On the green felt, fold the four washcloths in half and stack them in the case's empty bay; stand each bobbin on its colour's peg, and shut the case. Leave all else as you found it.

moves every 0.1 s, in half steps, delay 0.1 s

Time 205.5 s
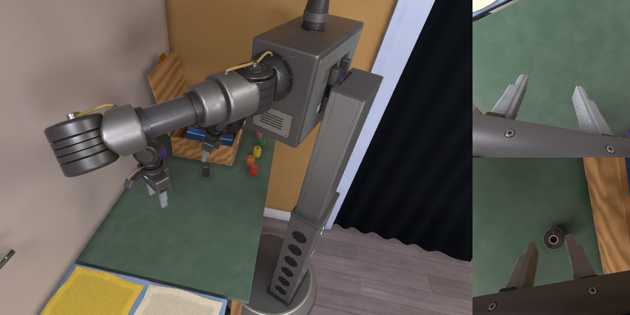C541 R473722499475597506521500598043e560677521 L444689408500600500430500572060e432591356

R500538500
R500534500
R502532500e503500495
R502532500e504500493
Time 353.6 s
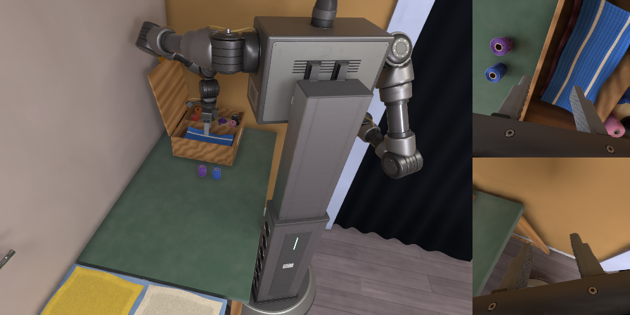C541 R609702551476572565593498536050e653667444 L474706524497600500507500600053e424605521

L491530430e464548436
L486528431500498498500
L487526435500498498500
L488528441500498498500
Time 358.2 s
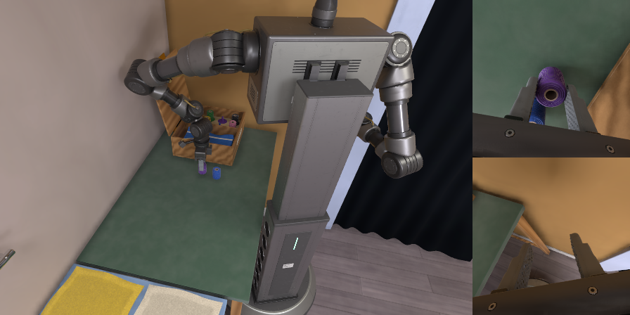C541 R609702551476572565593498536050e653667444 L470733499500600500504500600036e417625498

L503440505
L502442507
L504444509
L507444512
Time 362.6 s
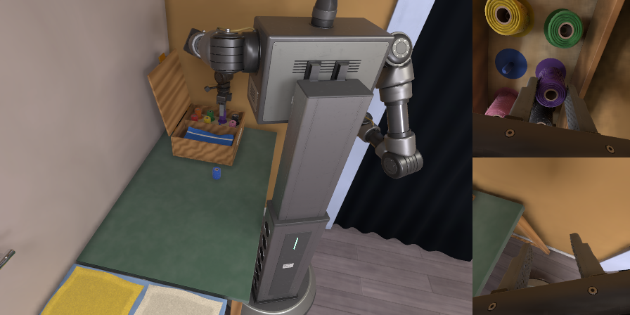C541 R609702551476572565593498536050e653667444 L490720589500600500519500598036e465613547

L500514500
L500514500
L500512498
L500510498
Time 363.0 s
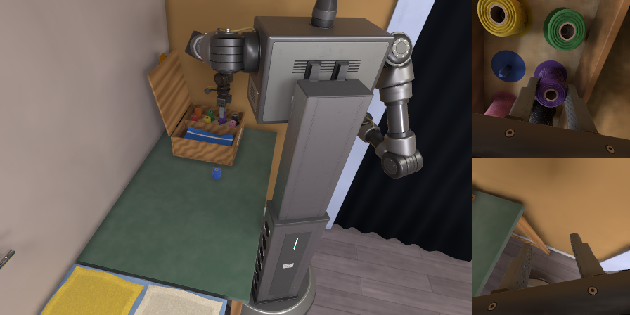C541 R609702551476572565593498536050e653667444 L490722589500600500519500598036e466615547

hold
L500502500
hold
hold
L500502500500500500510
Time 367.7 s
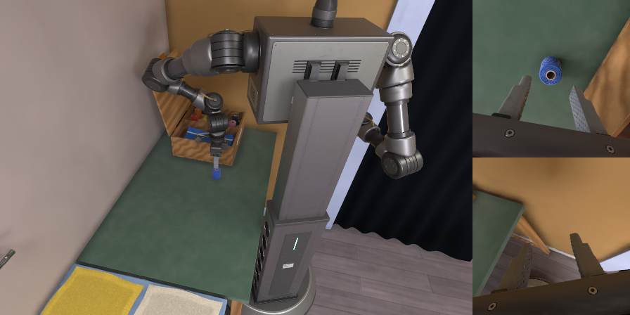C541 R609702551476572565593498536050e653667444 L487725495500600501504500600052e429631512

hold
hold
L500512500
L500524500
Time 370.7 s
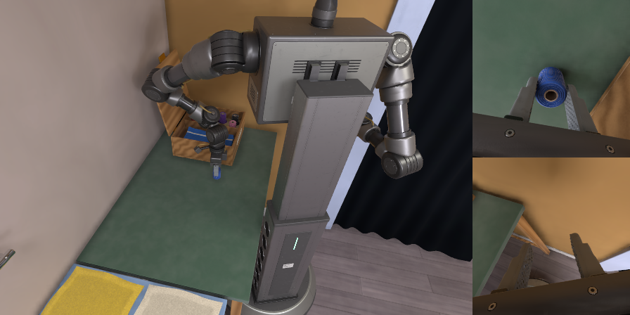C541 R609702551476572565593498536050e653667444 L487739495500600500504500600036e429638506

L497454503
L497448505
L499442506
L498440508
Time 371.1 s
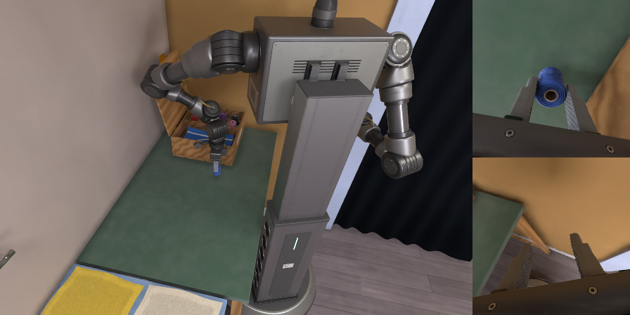C541 R609702551476572565593498536050e653667444 L487730496500600501504499600036e428633509

L498440508
L498442510e510462544
L499444514
L497446522
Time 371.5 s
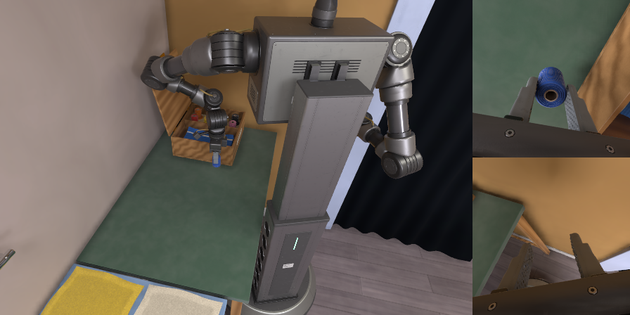C541 R609702551476572565593498536050e653667444 L486719498500600501504499600036e429626516

L497446530
L497448536
L498458543
L498470549
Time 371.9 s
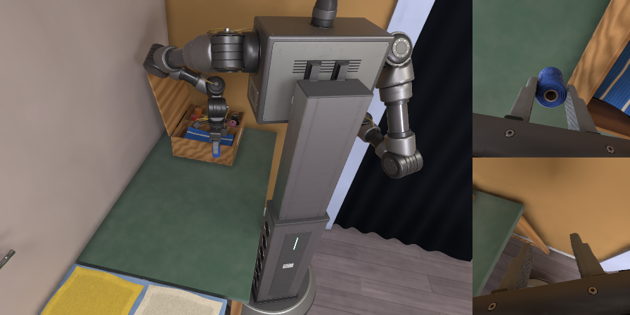C541 R609702551476572565593498536050e653667444 L486708504500600501504499600036e430617523

L499484555500502500500
L500492566500504500500
L500498576500506500500
L501500587500506500500e508470518
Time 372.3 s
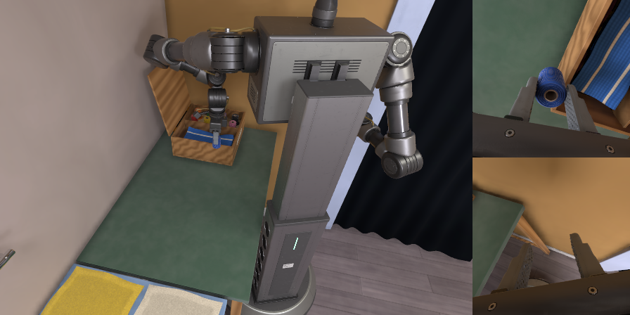C541 R609702551476572565593498536050e653667444 L485705513500600500505500600036e430612525

L503500597500508500500
L504498602500508500500
L504498608500506500500
L504498608500506500500
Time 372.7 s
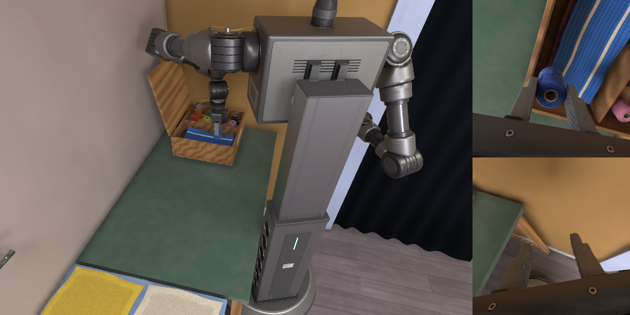C541 R609702551476572565593498536050e652667444 L486705533500600500511500599036e433606530

L503500606502506500500
L504500602502508500500
L502500591502506500500
L504498585500506500500
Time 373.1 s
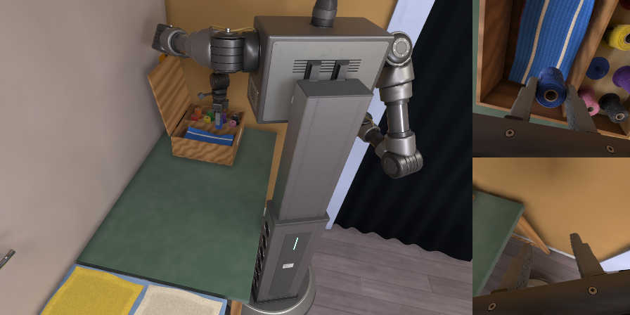C541 R609702551476572565593498536050e652667444 L486705553500600500515500599036e439604535

L501498570500506500500
L502500558500508500500
L500504543
L500510533
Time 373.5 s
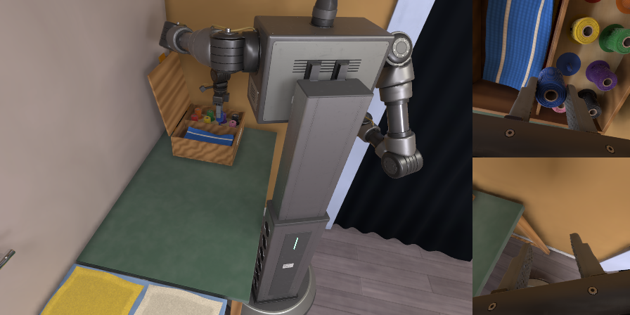C541 R609702551476572565593498536050e652667444 L487705566500600500519501598036e444604539

L500516527
L499520522
L500520518
L499516514
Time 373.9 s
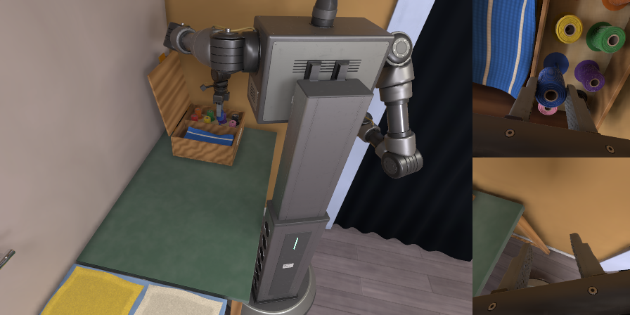C541 R609702551476572565593498536050e652667444 L487708572500600500520500598036e447606541

L500510508
hold
hold
hold
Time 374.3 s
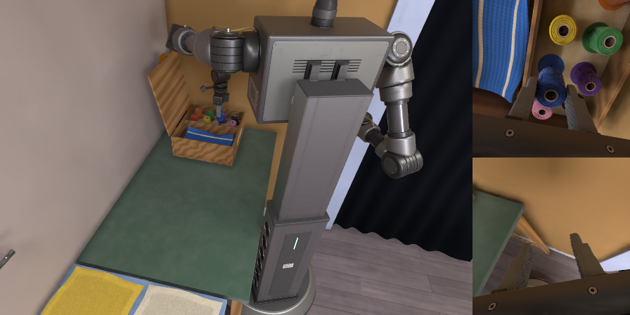C541 R609702551476572565593498536050e653667444 L486710573500600500520500598036e448607541

L500508500
L500516500
L502524500
L500526500
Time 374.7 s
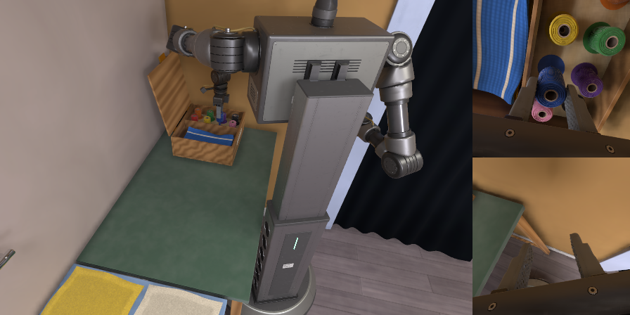C541 R609702551476572565593498536050e653667444 L487713573500600500520500598036e449608541

L500526500
L500522500
L500522500
L500522500
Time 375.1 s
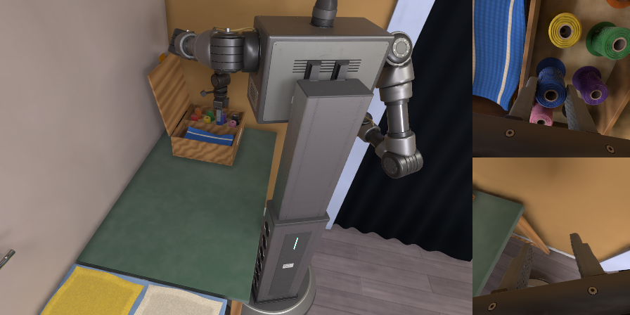C541 R609702551476572565593498536050e653667444 L487718573500600500520500598036e450611541

L500520500
L502518500
L500516498
L500514498
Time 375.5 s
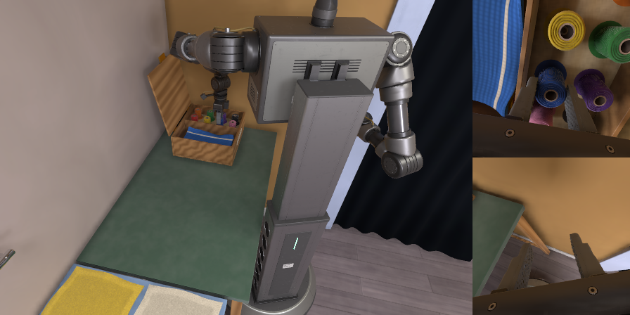C541 R609702551476572565593498536050e653667444 L487721573500600500520500598036e451613541

L498510500
L500508500
hold
hold
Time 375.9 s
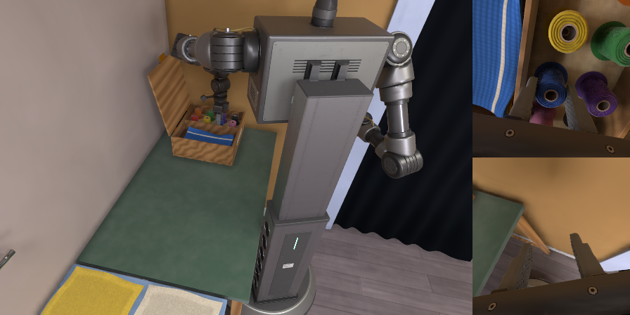C541 R609702551476572565593498536050e653667444 L487723573500600500519500598036e452615541

hold
L500502500500500500510
L500502500500500500506
hold
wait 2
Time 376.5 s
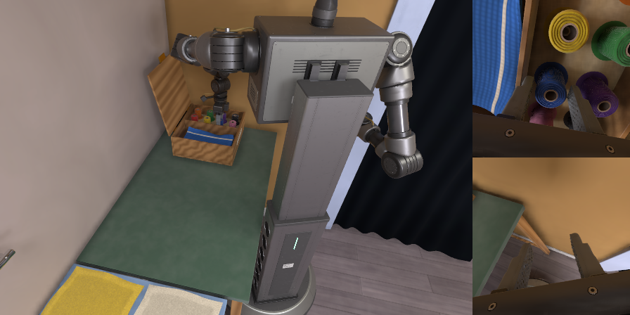C541 R609702551476572565593498536050e653667444 L487723573500600500520500598042e452615541

hold
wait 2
L500488500
L500478500
L500466500
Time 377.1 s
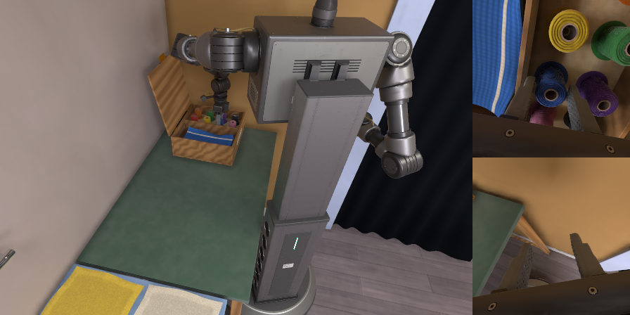C541 R609702551476572565593498536050e653667444 L487721573500600500520500598042e451614541

L500462500
L500458500
L500456500500500500503
L496450499e485460502
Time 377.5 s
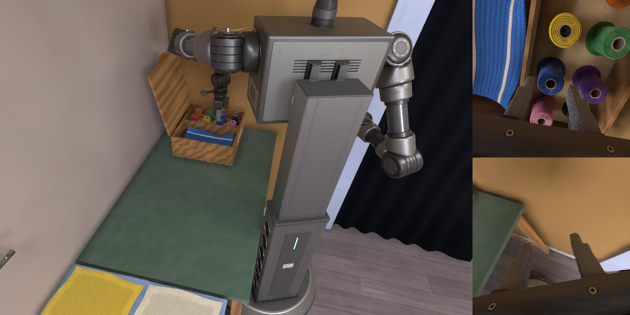C541 R609702551476572565593498536050e653667444 L487714573500600500519500598042e449609541

L492442498500500500506
L484432498501500502500
L479426495501500502504
L472420495
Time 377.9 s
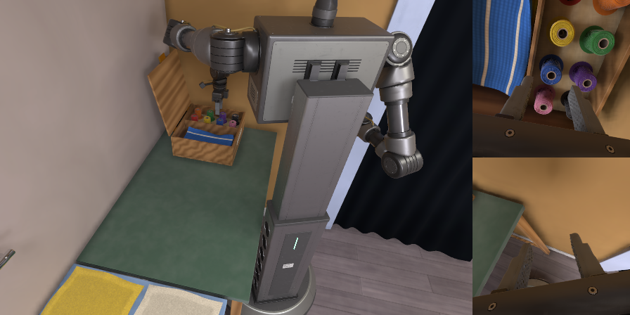C541 R609702551476572565593498536050e653667444 L484701573499600501520499598052e444600540

L469418492500500502503
L465418491499500504500
L465418491499500504503
L468422494
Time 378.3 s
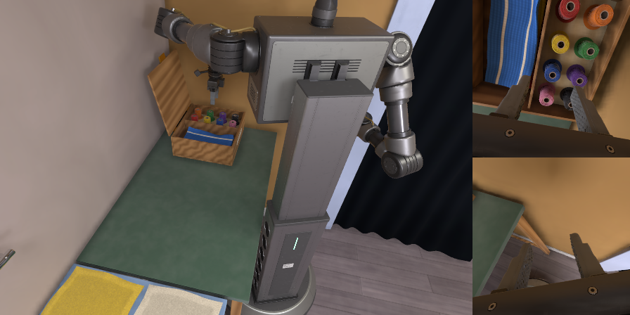C541 R609702551476572565593498536050e653667444 L478686571497600501520499598058e438589537

L470430495500500502504
L475442494499500504500e488444489
L479454495e496446493
L488472497e499458496
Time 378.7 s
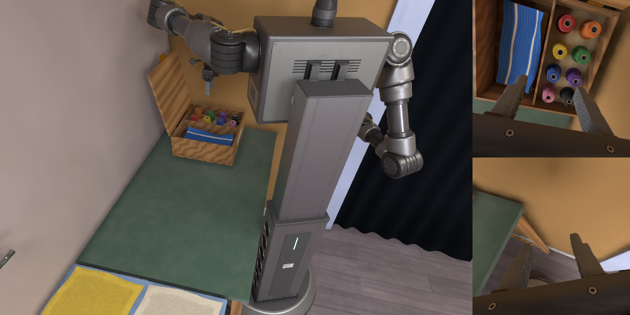C541 R609702551476572565593498536050e653667444 L473674570495600501520500598062e434579534

L496488499e499488498
Le500496500
hold
hold
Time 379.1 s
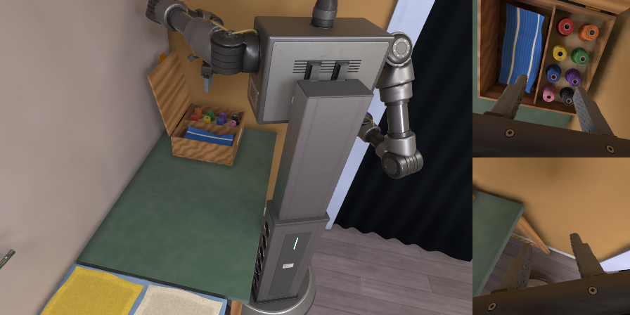C541 R609702551476572565593498536050e653667444 L472672570495600501520500598062e434577534

hold
L484480500502500507503
L463460501503500511506e496464491
L444438501502500515500e490442481
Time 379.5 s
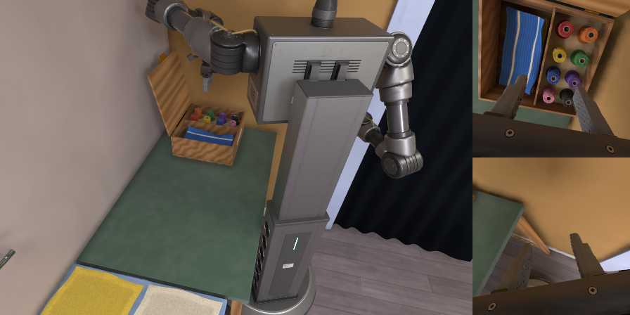C541 R609702551476572565593498536050e653667444 L469669570491600502520500598068e434574533

L436428501502500515503e492424475
L428420501502500515500e489424468
L423416502502500515504e486428464
L421420501502500515500e491428463
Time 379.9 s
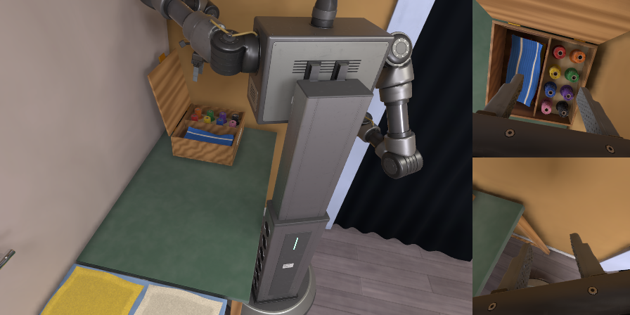C541 R609702551476572565593498536050e653667444 L456654570482598504520500598075e432560527

L421426503502500515503e493434463
L420434505502500515500
L425446504503500513500
L426460506501500511500
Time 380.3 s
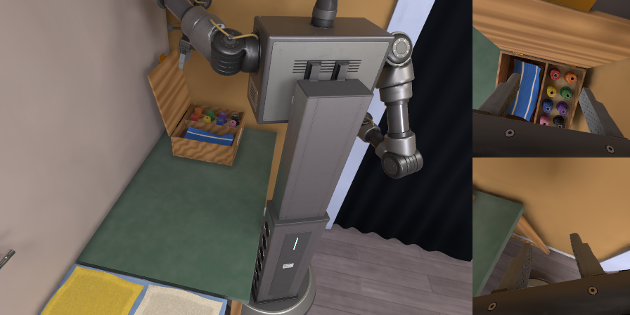C541 R609702551476572565593498536050e653667444 L441641571473596506520500598078e430550521

L426472508502500509500
L426478508500500506500
L430480509500500506500
L438484507500500506500
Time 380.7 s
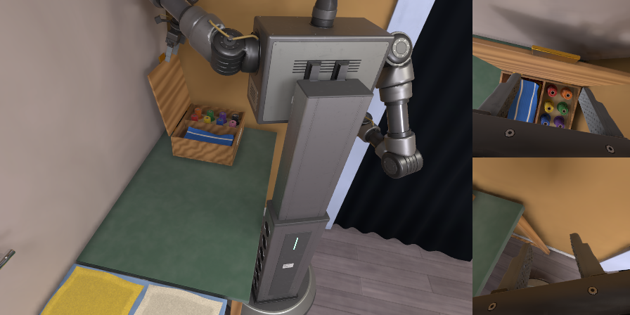C541 R609702551476572565593498536050e653667444 L427636572469595506520500598078e427549516

L453490505500500506497
L470500505
L483508504501500502496
L489518501
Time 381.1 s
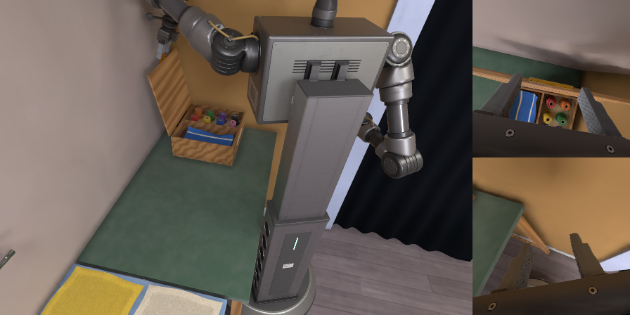C541 R609702551476572565593498536050e653667444 L420636573467594507520500598074e425550515

L494524500
L494526500
L496522501
L498512501500500500497
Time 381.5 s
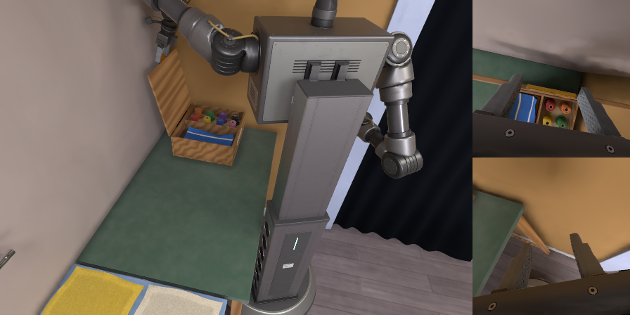C541 R609702551476572565593498536050e653667444 L418640573466594507520500598074e425553516

hold
hold
L500500500500500500495
hold
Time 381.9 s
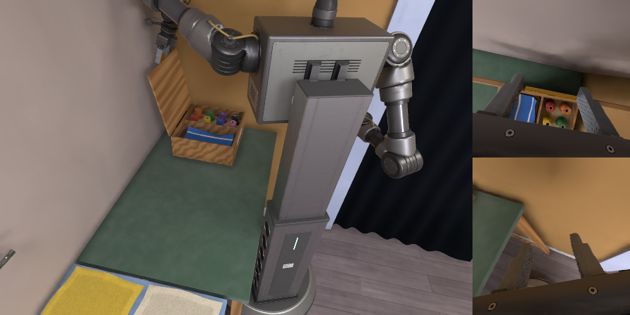C541 R609702551476572565593498536050e653667444 L418641574466594507520500598066e425553516

L500500500500500500495
hold
L500500500500500500495
hold
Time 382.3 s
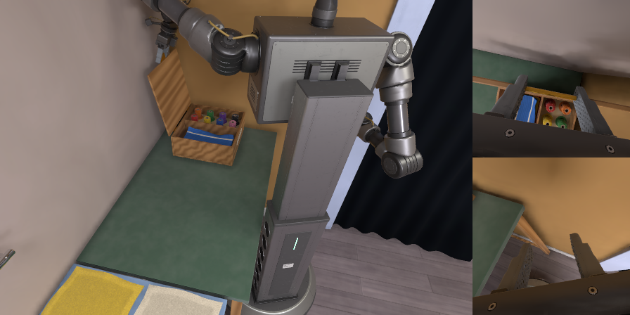C541 R609702551476572565593498536050e653667444 L418641573466594507520500598060e425553516

hold
hold
L502500500500500500495
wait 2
L504500499
L511498499
L517496498
L521496497e506490501
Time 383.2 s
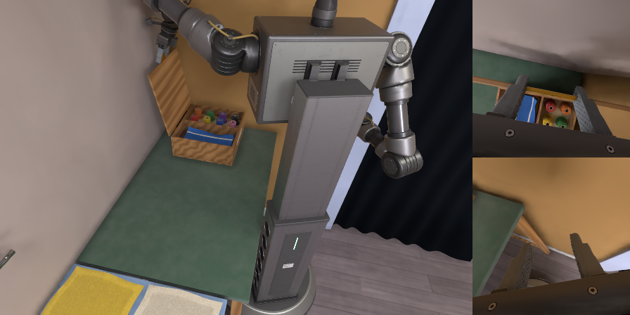C541 R609702551476572565593498536050e653667444 L419641573466594507520500598060e425552516

L528496495499500496500e508488502
L531496493
L537494493
L539496493499500496500
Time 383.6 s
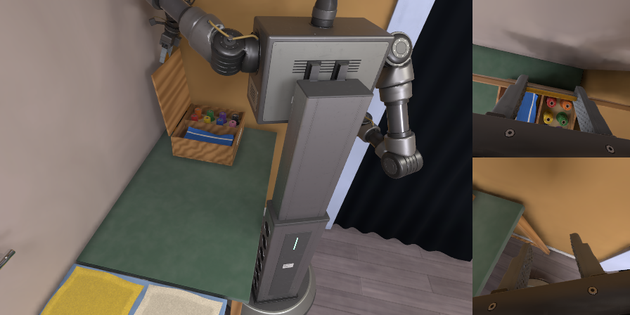C541 R609702551476572565593498536050e653667444 L424640572467594507520500598060e427550517

L543496492
L548496491
L552498490499500496500
L556498489
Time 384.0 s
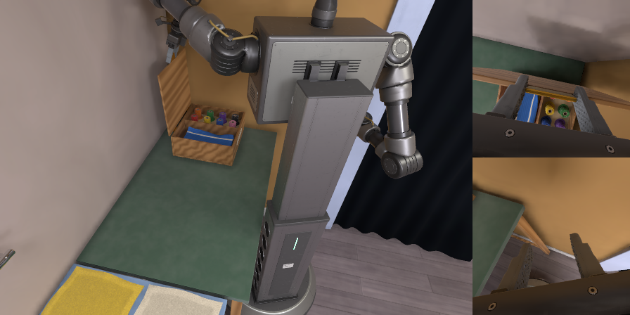C541 R609702551476572565593498536050e653667444 L431639571468594506520500598060e428549518

L560500490499500496500
L563502489499500496500e525482516
L565506487500500494500e531474516
L567508488
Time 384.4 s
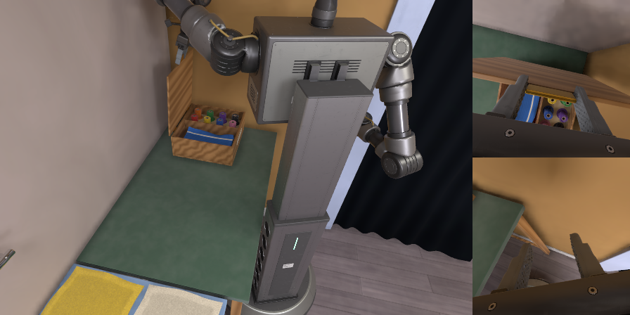C541 R609702551476572565593498536050e653667444 L444639568470595506519500598060e433546521

L571512487499500496500
L571514487499500496500
L573518487500500494500
L576522486500500494500
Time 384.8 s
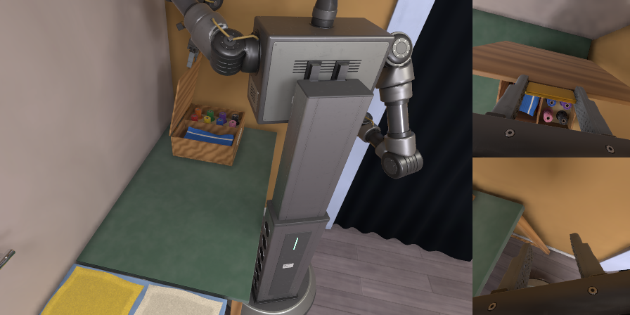C541 R609702551476572565593498536050e653667444 L457642566472596506519500598060e439545527

L578526486500500494500
L576530486500500494500
L576534486500500494500e540516537
L574538485500500494500e542518537
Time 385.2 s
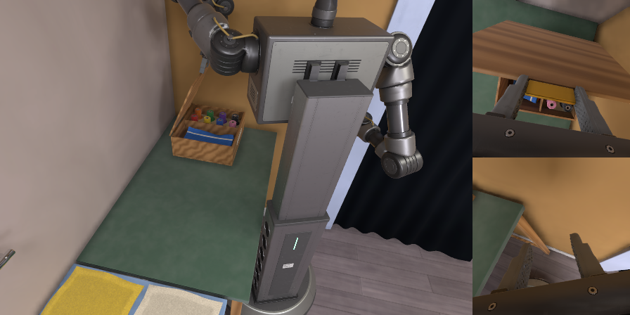C541 R609702551476572565593498536050e653667444 L471647563475597505519500598060e446548534

L573544487500500494500
L571548487500500494500
L569550488500500494500
L565554487500500494500
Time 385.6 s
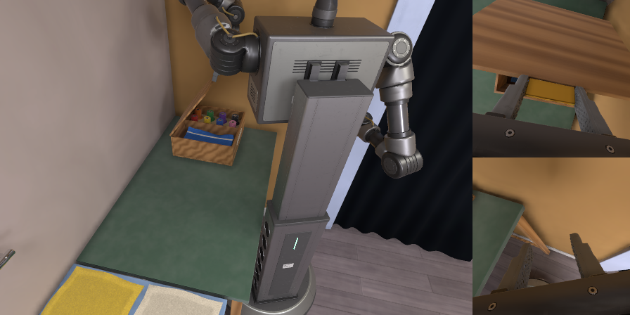C541 R609702551476572565593498536050e653667444 L485656560478597505519500598060e455554542

L563556489500500494500
L558560490500500494500
L554564491500500494500
L552566490500500494500
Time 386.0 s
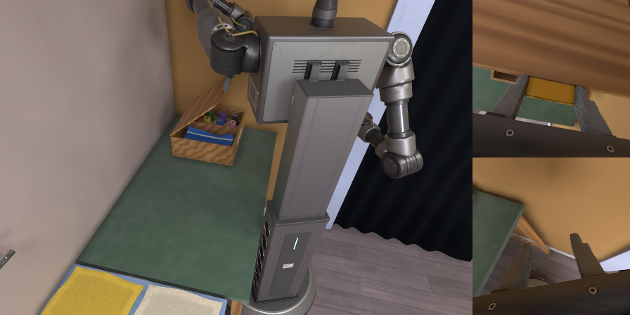C541 R609702551476572565593498536050e653667444 L497667558481598504520500598060e464564548

L548566491500500494500
L543566492500500494500
L537566493500500494500
L534566494500500494500
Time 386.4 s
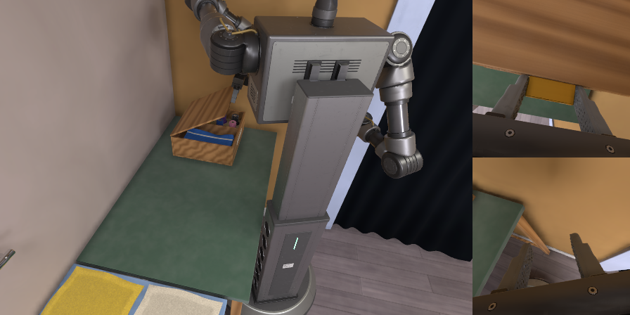C541 R609702551476572565593498536050e653667444 L506679556483599503519500598060e470575552

L530564495
L526564496499500496500
L522562495499500496500
L519560497500500494500
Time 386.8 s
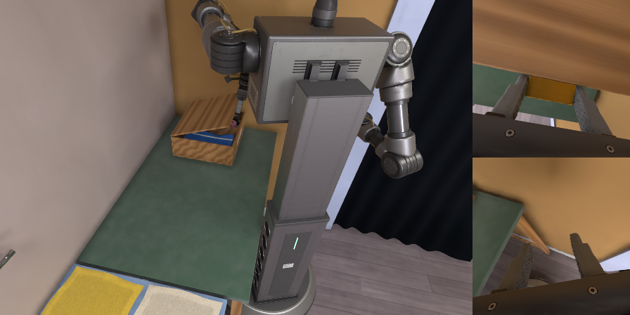C541 R609702551476572565593498536050e653667444 L512692555486599503519500598060e474587554

L517558498
L515556498
L511552499
L509546498499500496500
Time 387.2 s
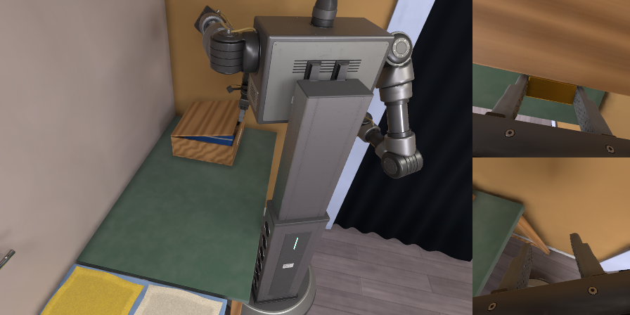C541 R609702551476572565593498536050e653667444 L515703554488599502519500598060e477596554

L507544498
L506540500e494540492
L504536499
L504532499500500498500
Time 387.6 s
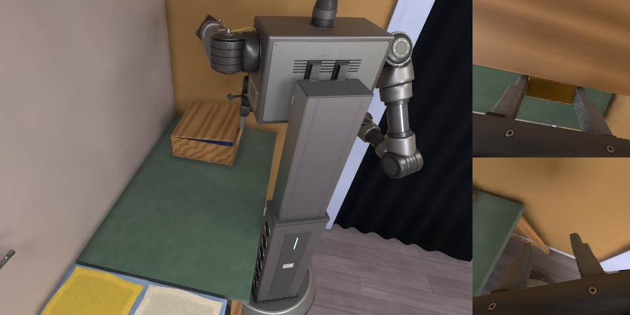C541 R609702551476572565593498536050e653667444 L516712554489599502519500598060e477604553

L502526499
L502522499499500496500
L502518500
L502514500e485520492
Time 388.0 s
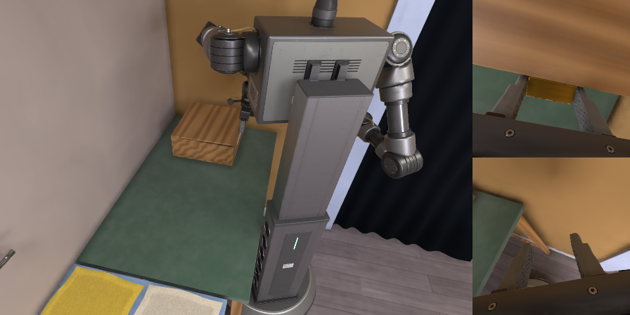C541 R609702551476572565593498536050e653667444 L516717554490600502519500598060e477608552

L502508500
hold
hold
L502506500500500500514
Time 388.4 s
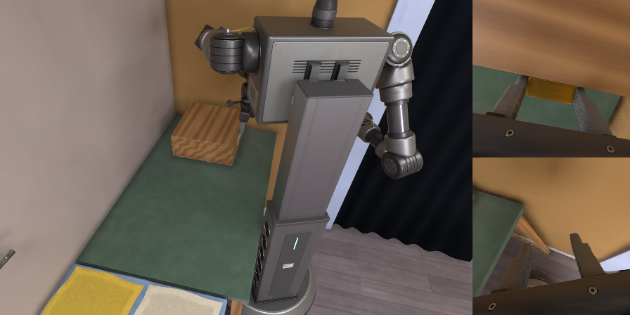C541 R609702551476572565593498536050e653667444 L516718554491600502519500598060e476610551

hold
hold
L500504500
hold
hold
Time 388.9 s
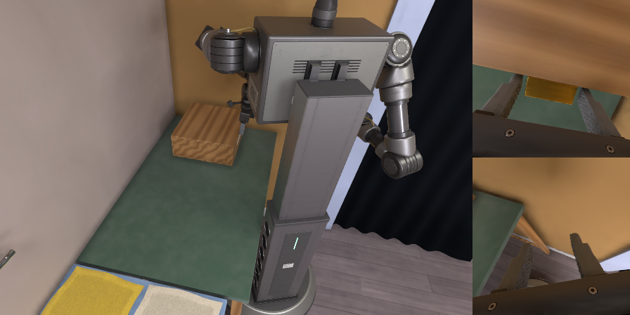C541 R609702551476572565593498536050e653667444 L517719554491600502519500598074e476610551

hold
hold
hold
L502488499500500500503
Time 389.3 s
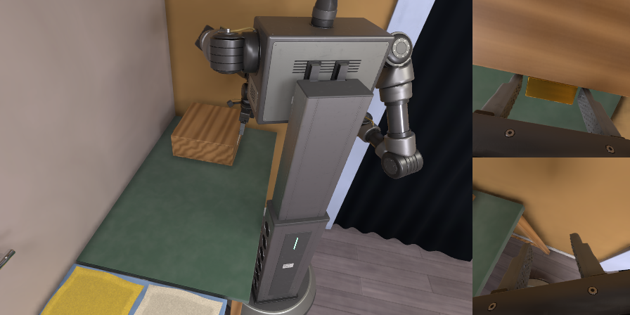C541 R609702551476572565593498536050e653667444 L517719554491600502519500598074e476610551

L504474499500500500504
L507462498
L509456498
L512452495
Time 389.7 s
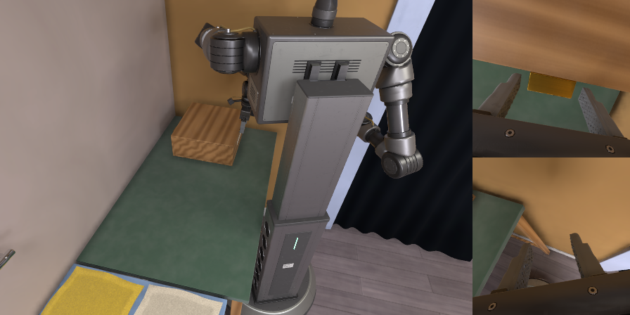C541 R609702551476572565593498536050e653667444 L517714554491600502520500598078e476606552

L514450493500500500504
L517446490
L521444489
L522444487
